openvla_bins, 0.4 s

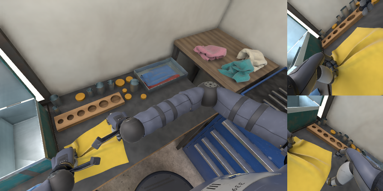R -126 152 599, -14 62 77, -50 -72 48, 72, tips 15 3 125, 24 90 126, 7 90 125, -10 40 66, -22 39 60. L -290 281 579, -11 61 79, 51 71 -48, 0, tips 17 -46 119, 23 -61 124, 5 -58 122, -10 -40 62, -21 -40 56. Base. Camera 665, 8 -60 -80

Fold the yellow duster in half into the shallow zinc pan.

128 128 128 128 128 128 191 128 128 128 128 128 128 128 128 128 128 128 128 128 128 128 128 129 127 128 128 128 0 126 138 133 129 125 130 128 126 130 128 128 126 128 128 126 128 128 128
